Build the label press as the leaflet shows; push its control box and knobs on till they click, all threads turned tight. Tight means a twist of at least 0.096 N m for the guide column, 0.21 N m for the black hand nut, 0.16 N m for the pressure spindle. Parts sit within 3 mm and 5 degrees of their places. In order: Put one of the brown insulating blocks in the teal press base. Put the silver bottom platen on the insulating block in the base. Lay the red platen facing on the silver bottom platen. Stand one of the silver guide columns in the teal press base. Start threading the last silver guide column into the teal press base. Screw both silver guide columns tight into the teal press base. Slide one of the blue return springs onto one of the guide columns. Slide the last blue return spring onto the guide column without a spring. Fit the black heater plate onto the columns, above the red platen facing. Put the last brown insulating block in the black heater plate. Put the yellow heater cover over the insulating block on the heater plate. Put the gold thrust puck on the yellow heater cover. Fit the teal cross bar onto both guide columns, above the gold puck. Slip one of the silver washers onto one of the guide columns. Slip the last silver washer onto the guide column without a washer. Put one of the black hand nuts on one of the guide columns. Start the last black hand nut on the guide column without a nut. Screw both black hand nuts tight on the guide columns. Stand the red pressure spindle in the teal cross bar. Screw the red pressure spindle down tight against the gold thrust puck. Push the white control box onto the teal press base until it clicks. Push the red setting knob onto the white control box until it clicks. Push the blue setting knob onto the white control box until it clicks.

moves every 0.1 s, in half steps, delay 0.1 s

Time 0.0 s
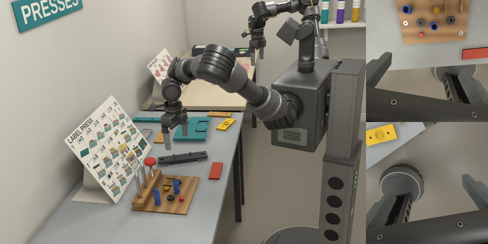C525 R584663772500600500552500585110e645587757 L475677586500600500552500585110e514588539

hold
R500496500 L500496500
R500484500e500484500 L500484500e500484500
R500468500e500468500 L500468500e500468500
R500454500e500456498 L500454500e502456500
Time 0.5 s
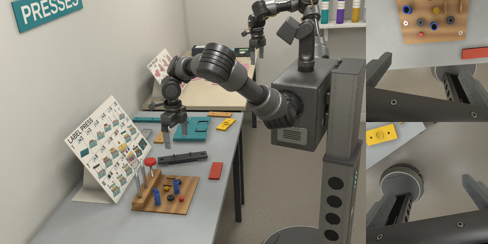C525 R584661772500600500552500585110e645586757 L475675586500600500552500585110e514587539

R502448500e500454496 L502448498e504454500
R502448500e500452496 L502448500e504454500
R500456498e500456500 L500456500e500456500
R500458500e500458500 L500458500e500458500
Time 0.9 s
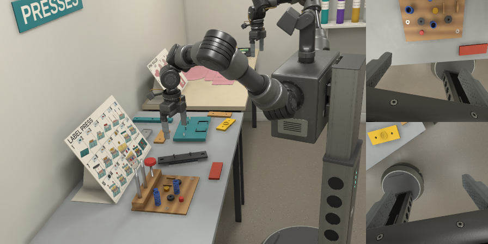C525 R584650772500600500552500585110e645576756 L475664586500600500552500585110e515577539

R500460500e500460502 L500460500e500458500
R500458500e500458500 L500458500e500458500
R500460500e500458500 L500460500e498460500
R500460500e500458500 L500460500e498458500
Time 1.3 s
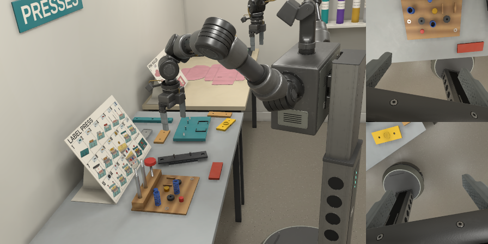C525 R584641772500600500552500585110e645567756 L475655586500600500552500585110e515569539

R500468500e501462506 L500468500e494462499
R500484500e501478508 L500482500e494476499
hold
hold
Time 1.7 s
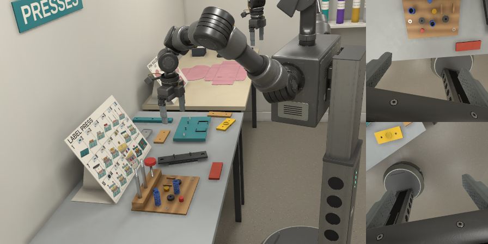C525 R584636772500600500552500585110e645560757 L475650586500600500552500585110e514561539

hold
hold
hold
B505500503
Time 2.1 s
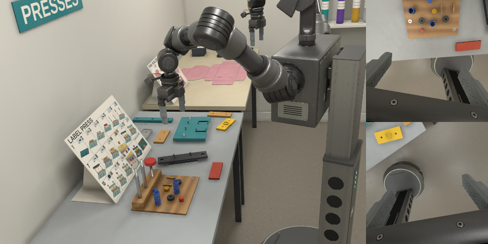C525 R584636772500600500552500585110e645560757 L475650586500600500552500585110e514561539

L500500500 B516500509
B530500518
B543501526
L488506503 B552502532
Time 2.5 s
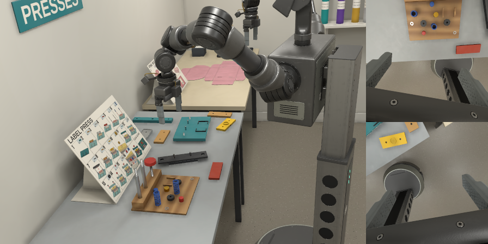C525 R577635774499600500550500587110e637560761 L472649585499600500550500587110e510561540

R488502501 B558502535
B561502535
B559502534
B552502531
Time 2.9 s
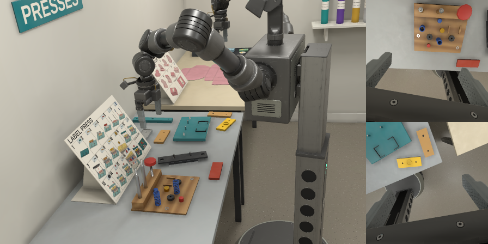C525 R538636780500600500541500591110e601560773 L454650582500600500541500591110e499561540

B543501525
B531501517
R510496499 L506496499 B517500509
B505500507
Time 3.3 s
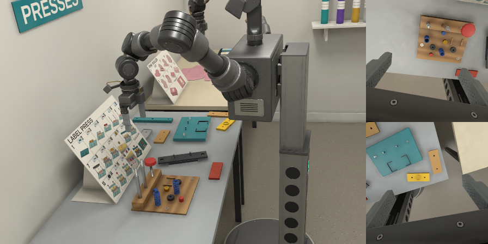C525 R507636783501600500533500594110e573560781 L439650579501600500533500594110e489561541

B499500513
B499500526
B500500540
R490500497 L494504496 B500500552
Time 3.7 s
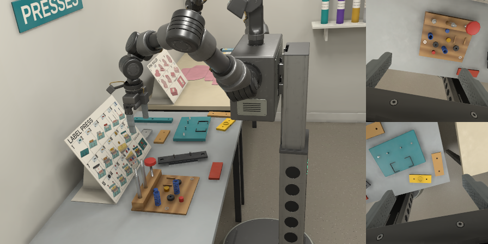C525 R502636780500600500528500596110e566560781 L445649572500600500528500596110e492561538

R490502495 B500500562
B500500568
B500500572
R504498500 B500500575
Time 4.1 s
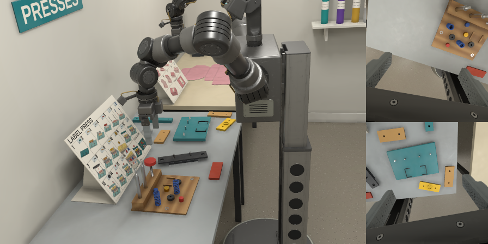C525 R477636763500600500510500600110e542560778 L460650548500600500510500600110e513561525

L502500500 B500500575
B500500572
B500500565
B500500556
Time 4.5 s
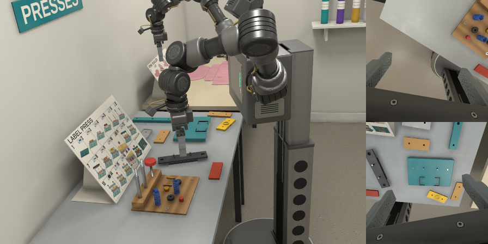C525 R456636742500600500490500600110e514560767 L482650528500600500490500600110e542561514

B500500546
R502500504 L500498504 B500500535
B500500522
R500500504 L496498502
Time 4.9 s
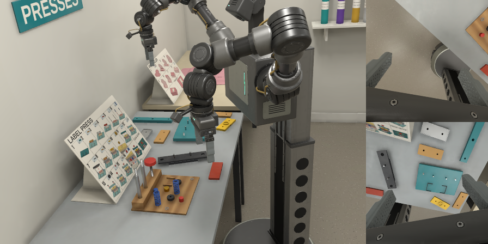C525 R444636724500600500476500597110e497560757 L500650516500600500476500597110e561561511

R502500504 L496498502
R502500504
hold
hold
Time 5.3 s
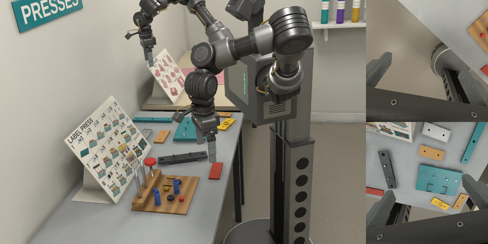C525 R443636723500600500474500597110e496560757 L501650515500600500474500597110e562561511

hold
hold
hold
hold
hold
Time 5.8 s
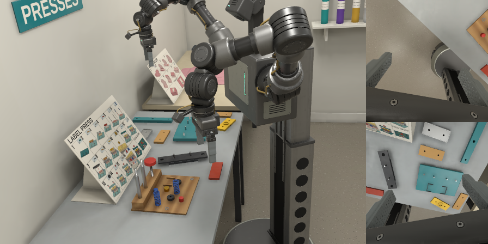C525 R443636723500600500474500597110e496560757 L501650515500600500475500597110e562561511

hold
R500498502498500502500
R502496504494500503500
R501496506492500503500
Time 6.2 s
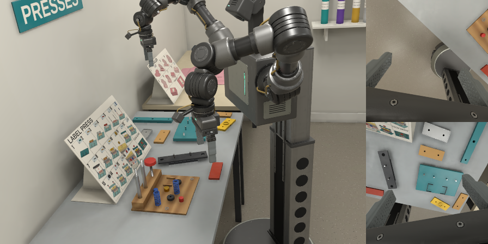C525 R443636723500600499474500597110e496560757 L501650515500600500475500597110e562561511

R501496510490500505500
R501494510487500507500
R501494510485500507500
R503494508481498508500e528524543
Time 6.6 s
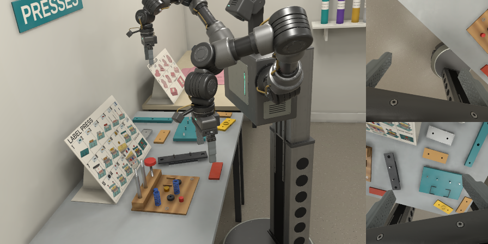C525 R443635725496600492474507596110e500563763 L501650515500600500475500597110e562561511

R503492508479498510500e534530547
R503492508477498512500e534540553
R501492506475496514500e533550557
R500492502471494514500e531558557
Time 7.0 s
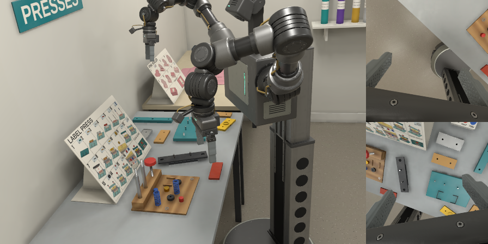C525 R443633726490597480473517595110e506570773 L501650515500600500474500597110e562561511

R498492496469494515500e529568557
R499490490468492517500e527576555
R497488484466490519500e522586552
R498486480464488521500e516596548
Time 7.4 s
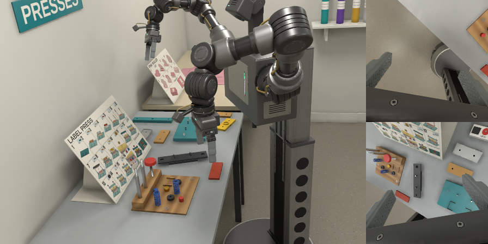C525 R443631726480588456465535587110e513583785 L501650515500600500475500597110e562561511

R496484474462488523500e509604541
R497486466462486523500e499610532
R495488461464484521500e488604519
R497494460468482517500e479600510
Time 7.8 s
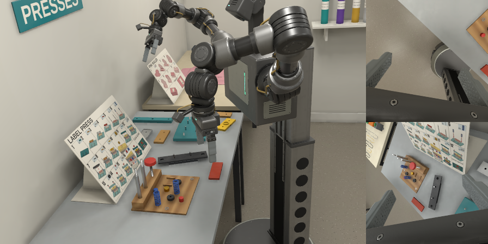C525 R443628720473569433451550571110e515605794 L501649516500600500475500597110e562561511

R498502458475482514500
R500512456481482510500e466576493
R500524458490484505500e463558491
R499532460494482501500e463542485
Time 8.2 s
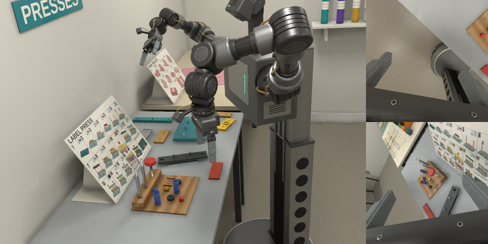C525 R442629711476551418437556553110e509623795 L501650515500600500474500597110e562561511

R502536456498482500500e457532484
R504538454502480500500e456524480
R506538450506480501500e452514478
R508536449506478501500e448510475
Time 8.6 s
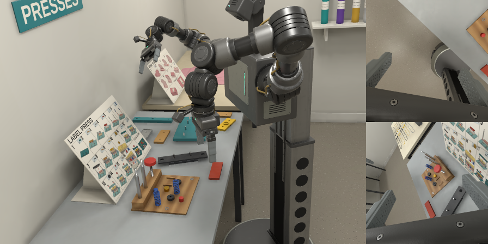C525 R442636702487550414430557543110e500631791 L501650515500600500474500597110e562561511

R513534447508476501500e448504471
R512532449512476503500e446494469
R514528449514476505500e446484469
R516526453516474505500e447478465
